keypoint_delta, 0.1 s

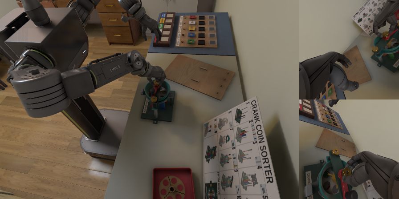R -25 552 504, 0 100 0, 90 0 44, 19, tips 13 24 104, 20 55 105, 5 55 105, -8 34 53, -17 33 48. L -39 477 725, -1 100 0, -94 0 35, 49, tips 13 -8 104, 20 -70 105, 6 -70 105, -8 -34 55, -18 -32 50. Base. Camera 1556, -8 80 59, 99 10 0

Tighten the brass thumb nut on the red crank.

R500500500512499515490499484t504527489i498485495m500487494r500500498l500500498 L500500500t500500500i500500500m500500500r500500499l501500500 B500500500
